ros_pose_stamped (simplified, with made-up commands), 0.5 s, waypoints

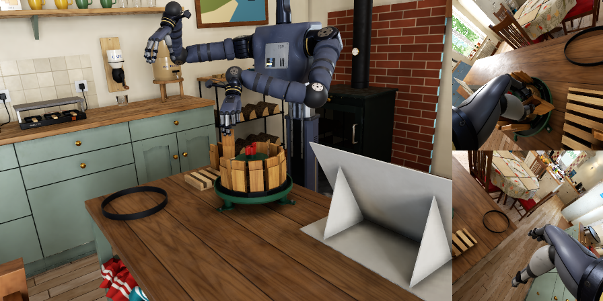R 531 -303 494, 0 0 -100, 100 0 0, 96, tips 15 -12 123, 21 106 124, 4 106 125, -13 107 122, -28 104 102. L 570 59 224, 0 -1 -100, -90 -44 0, 7, tips 15 -35 124, 24 -57 125, 7 -57 126, -10 -42 57, -22 -42 52. Base. Camera 1549 895 560, -72 -63 -30, -64 77 -7
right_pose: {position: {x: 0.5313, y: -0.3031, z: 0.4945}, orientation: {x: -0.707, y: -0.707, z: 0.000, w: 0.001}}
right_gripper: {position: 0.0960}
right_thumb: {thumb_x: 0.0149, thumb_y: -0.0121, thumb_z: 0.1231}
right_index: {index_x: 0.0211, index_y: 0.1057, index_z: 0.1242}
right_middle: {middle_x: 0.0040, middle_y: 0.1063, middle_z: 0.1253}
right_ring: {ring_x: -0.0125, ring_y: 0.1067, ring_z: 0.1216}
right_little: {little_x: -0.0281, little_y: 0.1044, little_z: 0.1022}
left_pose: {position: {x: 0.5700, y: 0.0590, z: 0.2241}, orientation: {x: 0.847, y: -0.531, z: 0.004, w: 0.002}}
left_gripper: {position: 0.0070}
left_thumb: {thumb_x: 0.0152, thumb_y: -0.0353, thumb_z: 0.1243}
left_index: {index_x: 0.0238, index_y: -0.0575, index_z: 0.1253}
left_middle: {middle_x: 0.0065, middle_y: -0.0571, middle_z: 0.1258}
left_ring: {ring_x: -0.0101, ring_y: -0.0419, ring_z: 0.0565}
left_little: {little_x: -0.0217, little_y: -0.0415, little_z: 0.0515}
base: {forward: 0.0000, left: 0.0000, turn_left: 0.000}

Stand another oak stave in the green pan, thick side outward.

right_pose: {position: {x: 0.5310, y: -0.3028, z: 0.4947}, orientation: {x: -0.707, y: -0.707, z: 0.000, w: 0.000}}
right_thumb: {thumb_x: 0.0149, thumb_y: -0.0120, thumb_z: 0.1231}
left_pose: {position: {x: 0.5361, y: 0.1186, z: 0.2178}, orientation: {x: 0.916, y: -0.401, z: 0.000, w: 0.001}}
left_gripper: {position: 0.0000}
left_thumb: {thumb_x: 0.0169, thumb_y: -0.0505, thumb_z: 0.1188}
left_index: {index_x: 0.0223, index_y: -0.0497, index_z: 0.1224}
left_middle: {middle_x: 0.0061, middle_y: -0.0491, middle_z: 0.1225}
left_ring: {ring_x: -0.0104, ring_y: -0.0419, ring_z: 0.0565}
left_little: {little_x: -0.0210, little_y: -0.0407, little_z: 0.0521}
